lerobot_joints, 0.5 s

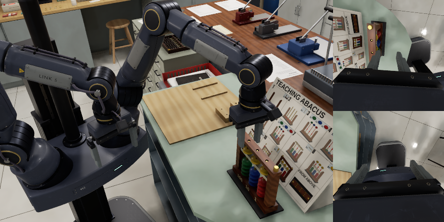R joints -56 22 -10 107 -11 67 52, 308 16 1040, 0 0 -100, 0 -100 0, 110. L joints -8 30 -22 74 -9 73 -29, 529 326 1028, 1 0 -100, -36 -93 0, 41. Torso joints 505. Base. Camera 927 -244 1613, -67 48 -57, 63 77 -9
{"right_j1.pos": -55.9, "right_j2.pos": 21.9, "right_j3.pos": -9.7, "right_j4.pos": 106.8, "right_j5.pos": -11.0, "right_j6.pos": 66.9, "right_j7.pos": 52.1, "right_grip.pos": 100, "left_j1.pos": -7.7, "left_j2.pos": 30.1, "left_j3.pos": -21.7, "left_j4.pos": 74.0, "left_j5.pos": -9.4, "left_j6.pos": 73.4, "left_j7.pos": -29.4, "left_grip.pos": 37, "t1.pos": 505.0, "forward.pos": 0.0, "left.pos": 0.0, "turn_left.pos": 0.0}

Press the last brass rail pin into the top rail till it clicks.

{"right_j1.pos": -55.9, "right_j2.pos": 21.9, "right_j3.pos": -9.7, "right_j4.pos": 106.7, "right_j5.pos": -11.0, "right_j6.pos": 66.8, "right_j7.pos": 52.0, "right_grip.pos": 100, "left_j1.pos": -18.0, "left_j2.pos": 15.4, "left_j3.pos": -21.5, "left_j4.pos": 92.5, "left_j5.pos": -15.1, "left_j6.pos": 72.5, "left_j7.pos": -19.1, "left_grip.pos": 37, "t1.pos": 505.0, "forward.pos": 0.0, "left.pos": 0.0, "turn_left.pos": 0.0}
